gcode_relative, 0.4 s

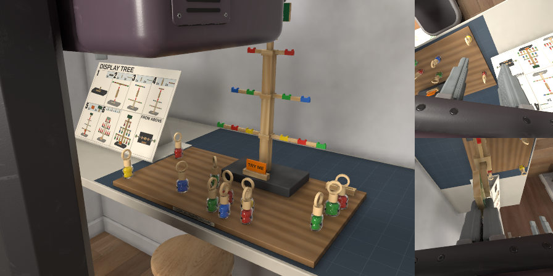R 493 17 449, -1 48 -88, -100 -2 0, 7. L 274 385 341, 0 0 -100, 56 83 0, 46. Base. Camera -295 -415 432, 74 59 -32, 62 -78 -1

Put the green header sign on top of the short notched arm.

T1 G91 G1 X-6.5 Y-1.5 Z-0.6 A-0.8 B0.0 C-0.5 S0.1
